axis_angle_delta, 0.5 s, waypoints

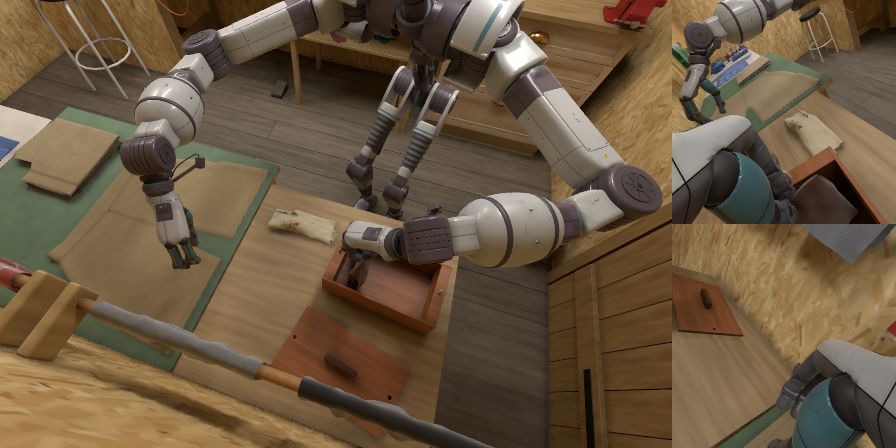R 912 -126 934, 9 10 -99, 67 73 13, 35, tips 21 30 153, 30 86 154, 5 85 154. L 662 230 945, -1 -2 -100, -22 98 -1, 0, tips 21 -43 154, 29 -63 155, 7 -61 154. Camera 974 356 1690, -40 -27 -88, -59 81 2

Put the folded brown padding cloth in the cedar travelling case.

right position: 0.0 0.0 0.0; gripper: 3.5; thumb: 0.0 0.0 0.0; index: 0.0 0.0 0.0; middle: 0.0 0.1 0.0
left position: -1.5 6.8 -7.1; rotation: -0.98 -0.22 0.00 12.2; thumb: 0.5 -3.7 -1.6; index: -0.1 2.6 -1.2; middle: 0.0 1.1 -0.6
